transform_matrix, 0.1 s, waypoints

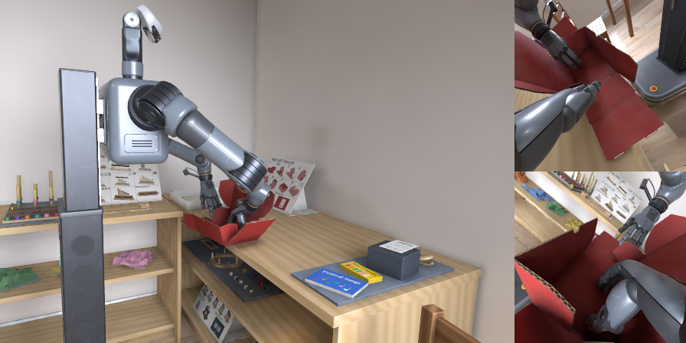R 450 28 780, -6 -1 -100, -10 99 0, 54, tips 17 11 124, 27 82 125, 6 82 124, -13 40 67. L 430 323 817, -4 27 -96, -12 95 28, 28, tips 58 -103 74, 33 -142 96, 6 -152 102, -22 -144 97. Base. Camera -182 -1169 1216, 51 85 -13, 86 -51 3
right matrix: -0.993 -0.101 -0.065 0.450 -0.100 0.995 -0.005 0.028 0.065 0.001 -0.998 0.780; gripper: 0.054; thumb: 0.017 0.011 0.124; index: 0.027 0.082 0.125; middle: 0.006 0.082 0.124; ring: -0.013 0.040 0.067
left matrix: -0.993 -0.116 -0.037 0.430 -0.122 0.954 0.274 0.323 0.004 0.277 -0.961 0.817; gripper: 0.028; thumb: 0.058 -0.103 0.074; index: 0.033 -0.142 0.096; middle: 0.006 -0.152 0.102; ring: -0.022 -0.144 0.097
base: 0.000 0.000 0.000

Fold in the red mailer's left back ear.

right matrix: -0.993 -0.097 -0.073 0.450 -0.095 0.995 -0.028 0.025 0.075 -0.021 -0.997 0.774; gripper: 0.055; middle: 0.006 0.082 0.126
left matrix: -0.992 -0.117 -0.042 0.414 -0.124 0.955 0.270 0.296 0.008 0.273 -0.962 0.819; index: 0.033 -0.143 0.095; middle: 0.006 -0.153 0.102
